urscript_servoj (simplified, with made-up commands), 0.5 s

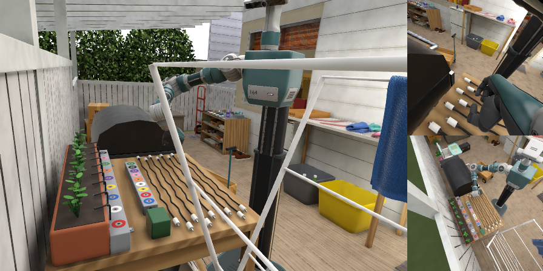R joints 33 68 -58 113 -96 110 70, 275 -336 74, -5 -38 -92, -95 31 -8, 9, tips 17 30 106, 18 65 108, 6 43 74, -10 40 66, -22 39 59. Torso joints 811. Base. Camera 1053 484 421, -76 -61 -25, -64 77 6
servoj([0.5773, 1.1891, -1.0193, 1.9776, -1.6807, 1.9200, 1.2281])
rq_move(230)
set_thumb([0.017, 0.030, 0.106])
set_index([0.018, 0.065, 0.108])
set_middle([0.006, 0.043, 0.074])
set_ring([-0.010, 0.040, 0.066])
set_little([-0.022, 0.039, 0.059])
set_torso([0.811])
set_base([0.000, 0.000, 0.0000])

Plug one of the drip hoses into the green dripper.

servoj([0.6241, 1.1124, -1.1480, 1.7737, -1.6414, 1.8839, 1.2559])
set_thumb([0.017, 0.029, 0.106])
set_index([0.017, 0.064, 0.108])
set_middle([0.006, 0.043, 0.075])
set_little([-0.021, 0.039, 0.059])
